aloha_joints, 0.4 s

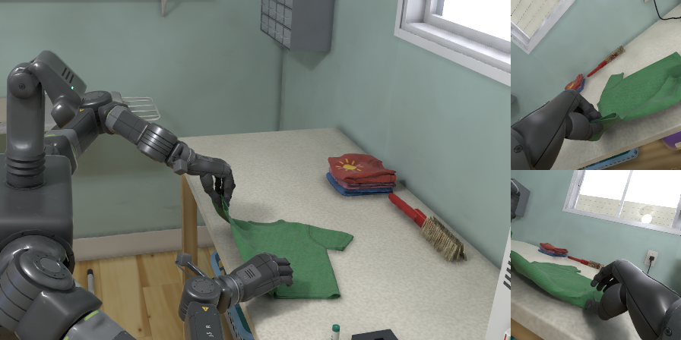R joints 62 38 -81 125 -18 -57 100, 496 10 898, 54 52 -66, 74 7 67, 25, tips 15 27 124, 21 67 126, 4 66 125, -12 66 121, -27 69 110. L joints 108 69 -93 140 48 -80 80, 448 243 970, 26 2 -97, -96 -9 -26, 0, tips 14 -40 125, 22 -51 126, 4 -50 126, -12 -47 122, -28 -48 110. Torso joints 216. Base. Camera 131 -1046 1638, 27 88 -40, 96 -28 3
[1.889, 1.207, -1.615, 2.441, 0.837, -1.402, 1.388, 0.00, 0.014, -0.040, 0.125, 0.022, -0.051, 0.126, 0.004, -0.050, 0.126, -0.012, -0.047, 0.122, -0.028, -0.048, 0.110, 1.075, 0.664, -1.412, 2.183, -0.322, -1.003, 1.753, 0.26, 0.015, 0.027, 0.124, 0.021, 0.067, 0.126, 0.004, 0.066, 0.125, -0.012, 0.066, 0.121, -0.027, 0.069, 0.110, 0.216, 0.000, 0.000, 0.000]

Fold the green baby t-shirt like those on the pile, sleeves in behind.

[1.889, 1.207, -1.615, 2.441, 0.837, -1.403, 1.388, 0.00, 0.017, -0.060, 0.117, 0.020, -0.038, 0.121, 0.005, -0.043, 0.123, -0.012, -0.047, 0.122, -0.028, -0.048, 0.110, 1.079, 0.692, -1.402, 2.198, -0.297, -0.989, 1.755, 0.26, 0.015, 0.026, 0.124, 0.021, 0.067, 0.126, 0.004, 0.066, 0.126, -0.012, 0.066, 0.121, -0.027, 0.069, 0.110, 0.216, 0.000, 0.000, 0.000]
